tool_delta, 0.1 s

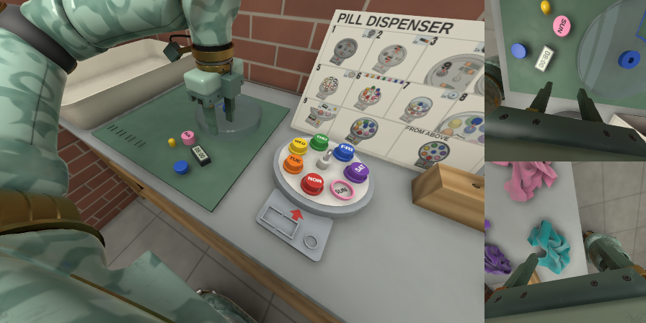R 543 112 -195, 0 100 0, -52 0 -85, 110. L -47 229 310, 0 100 0, 58 0 82, 49. Base. Head 32 50. Camera 330, 0 77 64, 100 0 0

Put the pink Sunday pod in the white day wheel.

R500500500500500500500 L557484509501500504500 B500500500
